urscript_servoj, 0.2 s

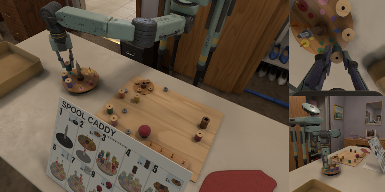R joints -3 104 91 78 76 92 52, 695 -361 96, -1 0 -100, 79 -61 0, 26. Torso joints 593. Base. Camera 1168 325 709, -60 -32 -73, -52 85 5
servoj([-0.0459, 1.8188, 1.5818, 1.3688, 1.3192, 1.6067, 0.9047])
rq_move(200)
set_torso([0.593])
set_base([0.000, 0.000, 0.0000])

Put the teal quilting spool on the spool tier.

servoj([-0.0474, 1.8113, 1.5874, 1.3745, 1.3253, 1.5981, 0.9021])
rq_move(216)
